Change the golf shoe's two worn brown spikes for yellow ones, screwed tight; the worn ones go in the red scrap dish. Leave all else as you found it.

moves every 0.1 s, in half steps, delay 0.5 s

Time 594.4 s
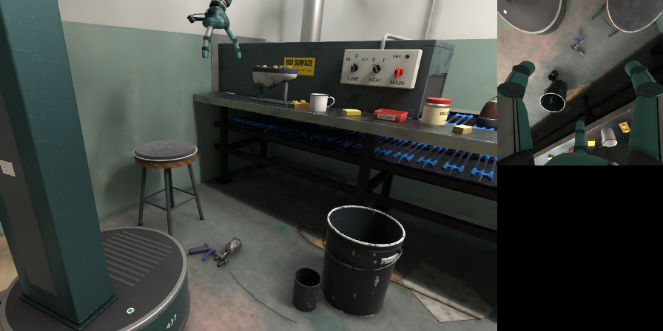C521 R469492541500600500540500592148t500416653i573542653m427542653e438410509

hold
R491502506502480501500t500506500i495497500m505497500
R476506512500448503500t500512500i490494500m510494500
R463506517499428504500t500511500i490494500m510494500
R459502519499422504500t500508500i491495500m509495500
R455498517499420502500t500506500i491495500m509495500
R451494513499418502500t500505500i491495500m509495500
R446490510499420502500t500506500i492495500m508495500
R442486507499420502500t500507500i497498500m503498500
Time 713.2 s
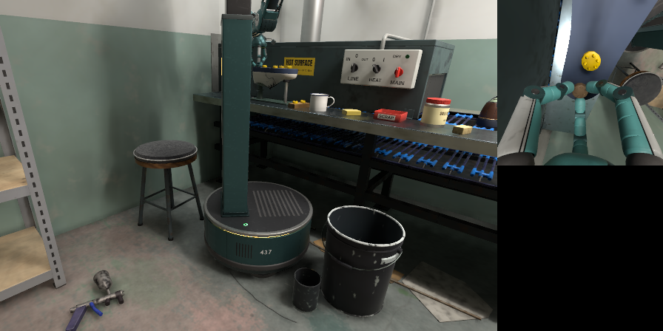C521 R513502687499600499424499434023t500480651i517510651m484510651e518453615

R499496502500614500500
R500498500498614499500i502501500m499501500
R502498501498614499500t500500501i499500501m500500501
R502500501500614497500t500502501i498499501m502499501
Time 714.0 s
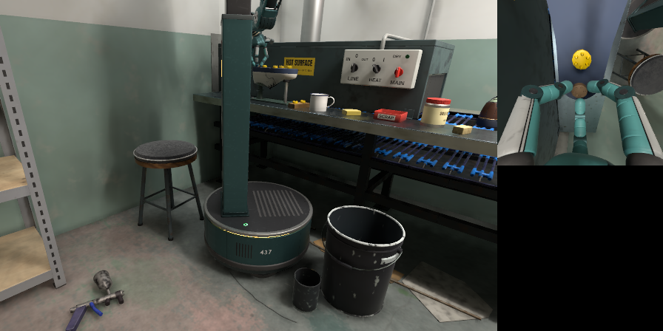C521 R513502687499600500404499473028t500478651i519511652m481511651e517450618

R498500499500412500500t500504499i493496497m506497498
R500500497502390501500t500504499m505497498
R501500498502386501500
R501500498500386500500t500506497i492495496m507496496
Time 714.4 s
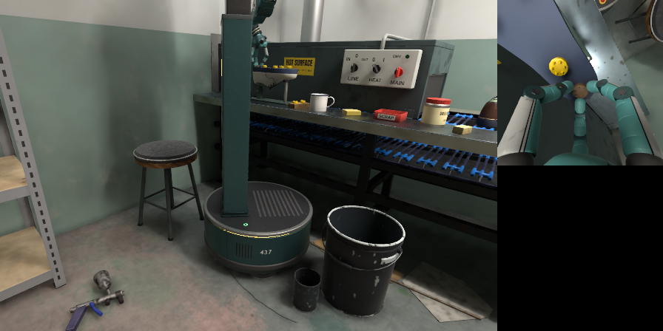C521 R513502687500600500406500533025t500479652i518510652m482510652e515436630

R500500500500386500500t500504498i494496497m506497497
R501500498500386500500t500501499i498499499m502499499
R501500498503394500500t500499500i501500500m499500500
R500500500503434500500t500499500i501501500m499501500
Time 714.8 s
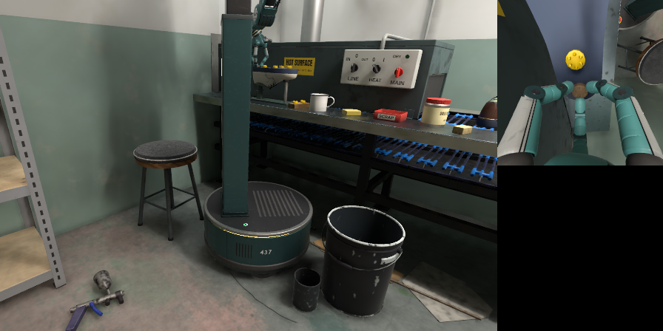C521 R513502687499600500404499471023t500480652i517510652m483510652e516447621

R502500501500476500500t500498500i502501500m498501500
R502500501500496500500t500498500m498501500
hold
Ri501501500m499501500
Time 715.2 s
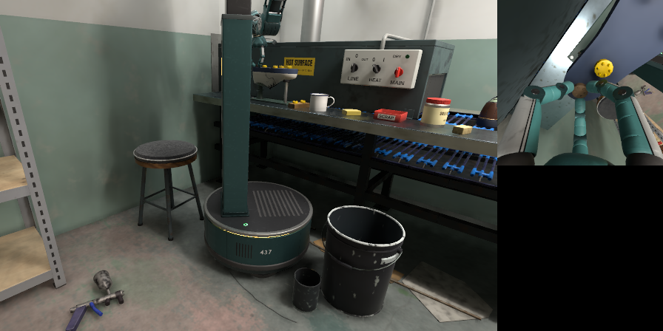C521 R513502687500600499458499409024t500479652i518510652m483510652e522458610

Rt500499500m498501500
Ri501501500
R500500497t500499501m499501501
R500502497
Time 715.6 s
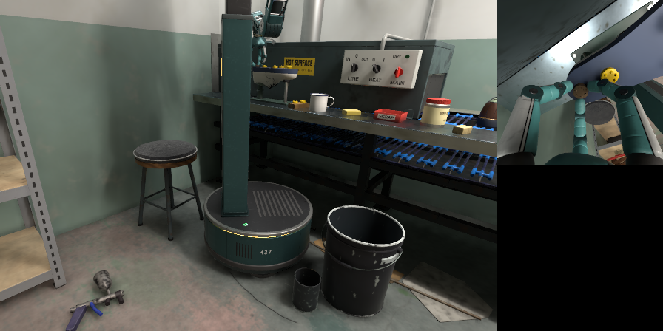C521 R513502687500600500477500403028t500477652i519511652m481511652e524460608

hold
R501500498
hold
hold
R500500500497546500500
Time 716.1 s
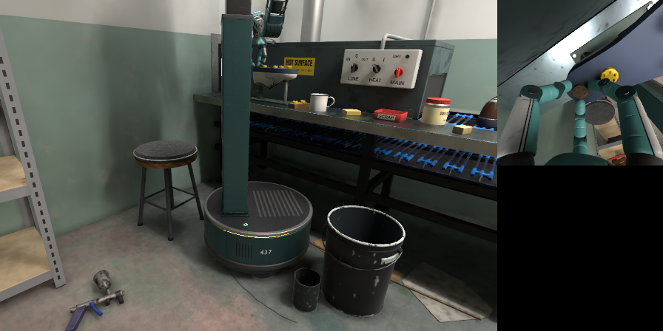C521 R513502687500600500476500403032t500476652i521512652m479512652e524460607

R500498500497592500500
R499498502500612500500
R499496502501614498500
R499496502500614497500
R499498502500614497500t500503500i498499501m503498500
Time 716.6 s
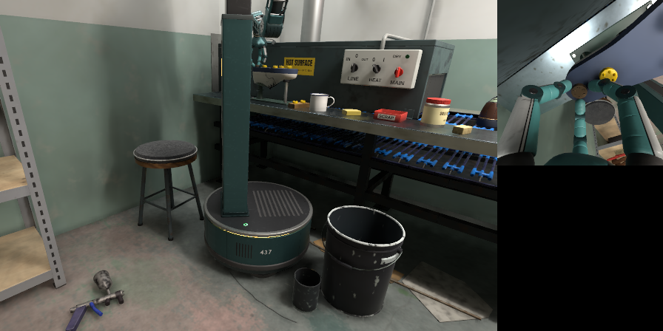C521 R513502686500600500473500404032t500476653i521512652m479512653e524460607

R499502502500614500500t500505500i496498501m504497500
R502502501500606500500t500501500i499500500m501499500
R503500500498566499500t500505498i495497497m506497497
R501500498498516499500t500509496i491495495m510494495
